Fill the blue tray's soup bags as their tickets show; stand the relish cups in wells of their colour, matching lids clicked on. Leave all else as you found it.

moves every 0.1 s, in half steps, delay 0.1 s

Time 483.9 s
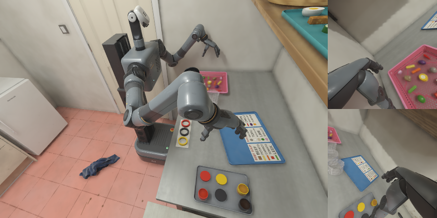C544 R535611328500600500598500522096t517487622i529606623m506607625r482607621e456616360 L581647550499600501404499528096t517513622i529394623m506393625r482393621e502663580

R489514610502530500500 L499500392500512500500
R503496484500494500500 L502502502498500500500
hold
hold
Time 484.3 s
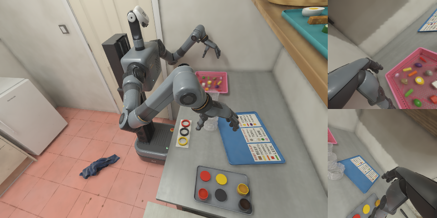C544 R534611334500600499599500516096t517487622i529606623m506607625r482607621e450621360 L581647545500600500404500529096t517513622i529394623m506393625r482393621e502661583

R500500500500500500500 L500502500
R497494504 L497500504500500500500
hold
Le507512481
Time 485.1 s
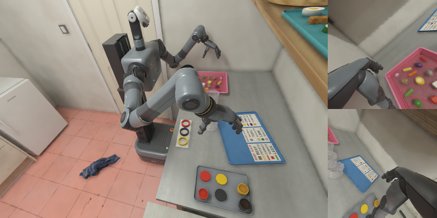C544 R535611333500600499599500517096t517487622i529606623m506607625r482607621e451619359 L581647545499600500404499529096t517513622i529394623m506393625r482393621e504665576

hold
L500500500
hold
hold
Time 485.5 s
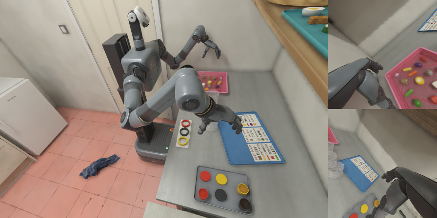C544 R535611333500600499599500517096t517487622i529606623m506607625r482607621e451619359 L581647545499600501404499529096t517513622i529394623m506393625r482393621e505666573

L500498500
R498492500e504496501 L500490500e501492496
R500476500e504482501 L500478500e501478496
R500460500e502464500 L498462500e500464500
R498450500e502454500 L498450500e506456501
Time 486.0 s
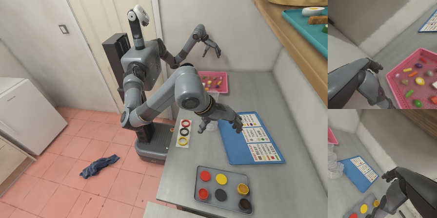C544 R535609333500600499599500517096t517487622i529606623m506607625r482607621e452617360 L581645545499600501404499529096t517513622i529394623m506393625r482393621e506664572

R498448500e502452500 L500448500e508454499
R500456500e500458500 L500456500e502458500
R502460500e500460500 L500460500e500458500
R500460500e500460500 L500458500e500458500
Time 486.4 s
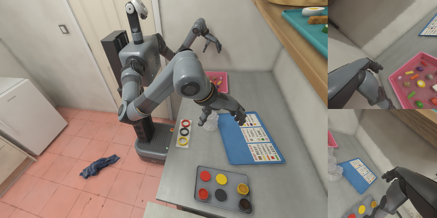C544 R535598333500600499599500517096t517487622i529606623m506607625r482607621e453607359 L581634545499600501404499529096t517513622i529394623m506393625r482393621e507655572

R500458500e498458500 L500458502e500458500
R500460500e498460500 L500460502e498460500
R500464500e498464500 L500466500e494462499
R500478500e496474501 L500478500e490470500
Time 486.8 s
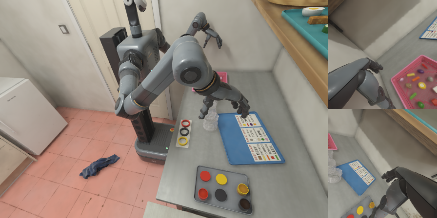C544 R535589333500600499599500517096t517487622i529606623m506607625r482607621e452598359 L581625545499600501404499529096t517513622i529394623m506393625r482393621e507646572

R500492500
hold
hold
hold
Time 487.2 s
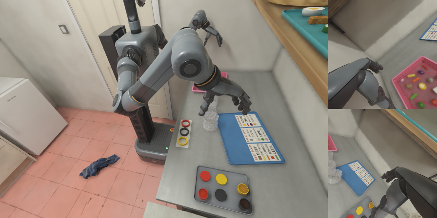C544 R535586333500600499599500517096t517487622i529606623m506607625r482607621e452595360 L581623545499600501404499529096t517513622i529394623m506393625r482393621e505642572

hold
R499508520500504500500
R501520541500510500500
R503532562500518500500
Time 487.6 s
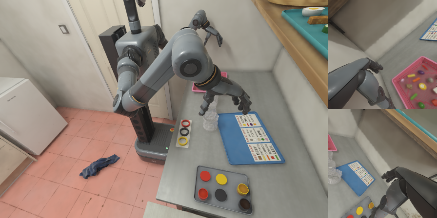C544 R535587335500600499599500516096t517487622i529606623m506607625r482607621e451596360 L581623545499600501404499529096t517513622i529394623m506393625r482393621e505642572

R505540578500522500500
R507546590500524500500
R506548592502526500500
R507546589502524498500
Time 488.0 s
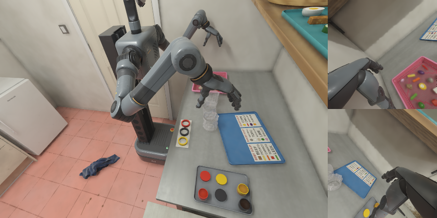C544 R536596351500600499600500501096t517487622i529606623m506607625r482607621e445605361 L581623545499600501404499529096t517513622i529394623m506393625r482393621e505642572

R506542580502520498500
R503532562502516500500
R503520541500512500500
R502510521
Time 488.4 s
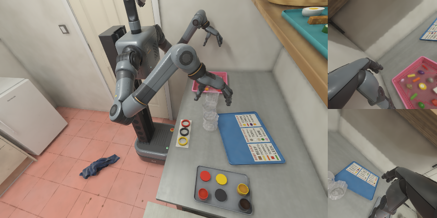C544 R537604366500600500599499486096t517487622i529606623m506607625r482607621e442611363 L581623545499600501404499529096t517513622i529394623m506393625r482393621e505642572

hold
hold
hold
B500500499
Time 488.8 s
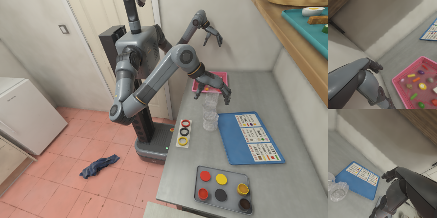C544 R537606370501600499598499482096t517487622i529606623m506607625r482607621e441611364 L581623545499600501404499529096t517513622i529394623m506393625r482393621e505642572

B500500494
B500500485
B499500476
R497500495 L501498496 B499500468
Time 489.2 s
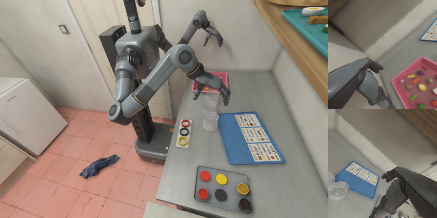C544 R536606369500600500598499481096t517487622i529606623m506607625r482607621e439611364 L582623543499600501405499531096t517513622i529394623m506393625r482393621e507642571

L499498496 B499500462
B498500456
B498500450
L500500500 B498500443
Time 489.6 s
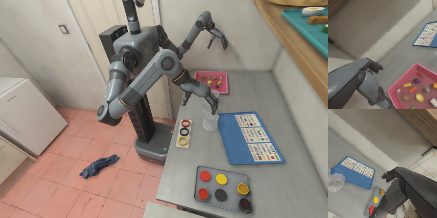C544 R523606360500600500596500472096t517487622i529606623m506607625r482607621e425611365 L586623529499600501408499540096t517513622i529394623m506393625r482393621e515642563

R498500500 B498500438
B498500433
L498498498 B498500429
B497500424
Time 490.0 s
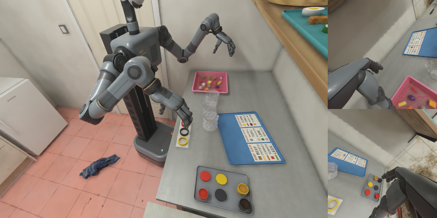C544 R495606347500600500588500453096t517487622i529606623m506607625r482607621e401612370 L590623500500600501418499557096t517513622i529394623m506393625r482393621e526642549

B497500421
R498498502 B497500418
B497500416
R498500500 B497500415
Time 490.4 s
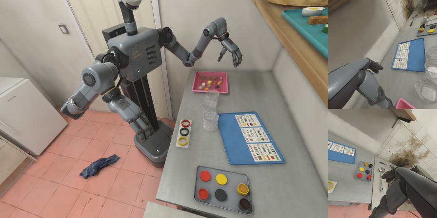C544 R459606339500600499575499434096t517487622i529606623m506607625r482607621e373612383 L587623466500600501433499575096t517513622i529394623m506393625r482393621e536642528

L500500500 B497500415
B497500415
R500500502500502500500 B497500416
B498500417
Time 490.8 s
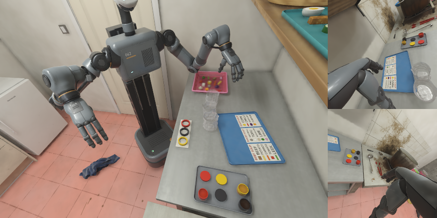C544 R419606339500600499556500417096t517487622i529606623m506607625r482607621e347612404 L575623430500600501454499589096t517513622i529394623m506393625r482393621e542642503

B498500420
B497500423
R502498500 B497500428
B497500432
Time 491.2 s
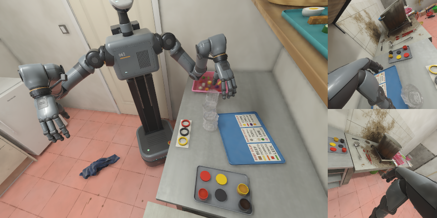C544 R382606349500600500534500406096t517487622i529606623m506607625r482607621e328612429 L555623400500600501477499597096t517513622i529394623m506393625r482393621e541642479

B498500436
B498500442
L502500500 B498500449
R502500498 B498500456
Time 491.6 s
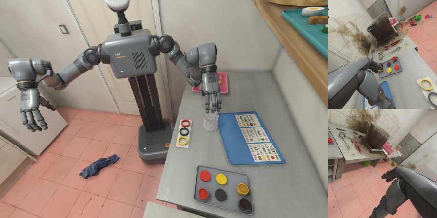C544 R358606362500600499517499401096t517487622i529606623m506607625r482607621e318612452 L537622382500600501494499600096t517513622i529394623m506393625r482393621e536642460

B499500462
R502500500500498500500 L502500502 B499500469
B499500476
B499500484
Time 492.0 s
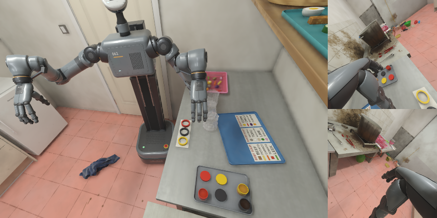C544 R341606375500600499504499400096t517487622i529606623m506607625r482607621e314612467 L521622370501600501508499600096t517513622i529394623m506393625r482393621e531642449

R502498498 L504500503 B500500492
B503500494
B512500486
L499502496 B525499469
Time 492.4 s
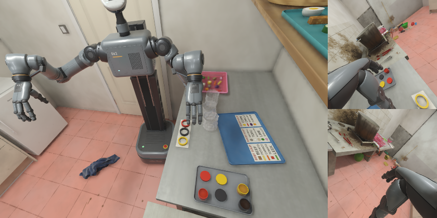C544 R337606378500600499501499400096t517487622i529606623m506607625r482607621e313611471 L517622368501600501511499599096t517513622i529394623m506393625r482393621e530642446

R495504493 B538499453
R492508490 L490504486 B548498442
B554497435
R496502499 B557496429
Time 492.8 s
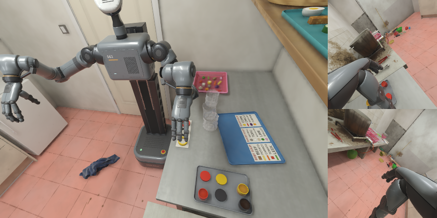C544 R321606377500600499488499401096t517487622i529606623m506607625r482607621e309611472 L498622344500600500524500597096t517513622i529394623m506393625r482393621e521642420

B557496431
B553497437
B546498447
B536499458
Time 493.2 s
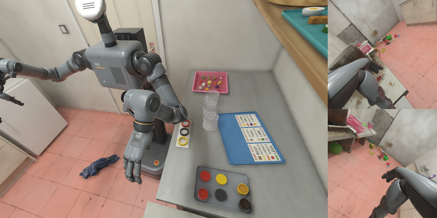C544 R294606380500600500468500405096t517487622i529606623m506607625r482607621e302612476 L460623310501600501543499590096t517513622i529394623m506393625r482393621e499642380

R506496503 L505498505 B523499472
B510500487
R509494506 L510496510 B501500501
L509496508 B499500509
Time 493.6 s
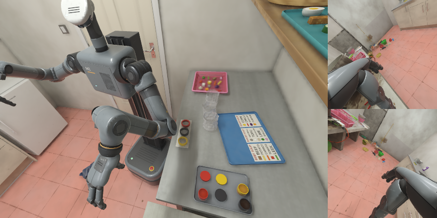C544 R282606382500600500459500409096t517487622i529606623m506607625r482607621e300612477 L441623297501600501552499586096t517513622i529394623m506393625r482393621e486642364

B500500515
B500500520
L499502496 B500500527
B500500532
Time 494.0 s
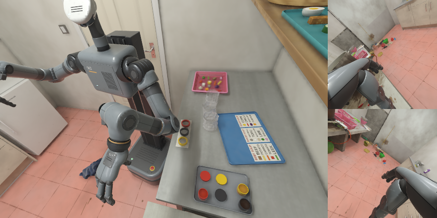C544 R286606377500600500463499407096t517487622i529606623m506607625r482607621e299611472 L448623299501600500548499588096t517513622i529394623m506393625r482393621e490642367

B501500538
R504498501 B500500543
R501500496 B500500549
B500500554
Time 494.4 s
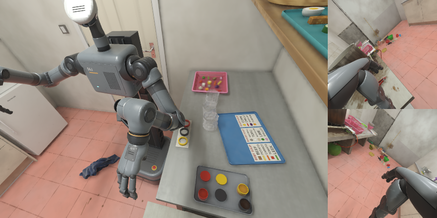C544 R294606362500600499473499404096t517487622i529606623m506607625r482607621e297611458 L465622303501600500538499592096t517513622i529394623m506393625r482393621e498642375

L502500500 B501500558
B501500562
B501500566
B500500571
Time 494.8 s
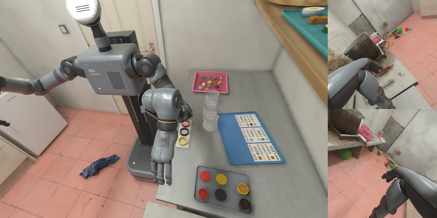C544 R311606341500600500490500400096t517487622i529606623m506607625r482607621e296611436 L489623312501600501522499598096t517513622i529394623m506393625r482393621e510642389

R502500500 B500500575
B500500577
B501500580
B501500582
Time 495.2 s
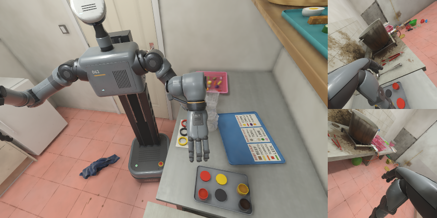C544 R337606319500600500512500401096t517487622i529606623m506607625r482607621e302611409 L517623329500600501500499600096t517513622i529394623m506393625r482393621e520642410

B501500584
B500500586
L502500502 B500500587
B501500587
